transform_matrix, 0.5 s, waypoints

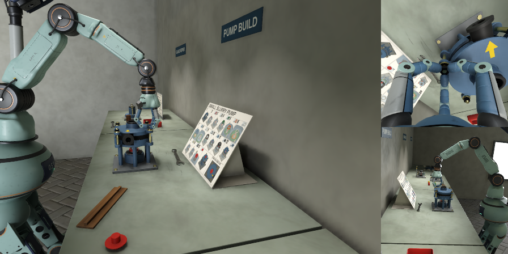R 518 -99 1029, 1 0 -100, -50 87 0, 15, tips 0 -15 133, 13 7 133, -13 8 133. Base. Camera 412 -1109 1258, 27 94 -22, 96 -27 1
matrix: -0.865 -0.502 0.008 0.518 -0.502 0.865 0.005 -0.099 -0.009 0.000 -1.000 1.029; gripper: 0.015; thumb: 0.000 -0.015 0.133; index: 0.013 0.007 0.133; middle: -0.013 0.008 0.133
base: 0.000 0.000 0.000

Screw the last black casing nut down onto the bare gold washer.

matrix: -0.966 0.259 0.004 0.518 0.259 0.966 0.005 -0.098 -0.003 0.006 -1.000 1.029; gripper: 0.000; thumb: 0.000 -0.008 0.128; index: 0.003 0.002 0.125; middle: -0.003 0.001 0.125
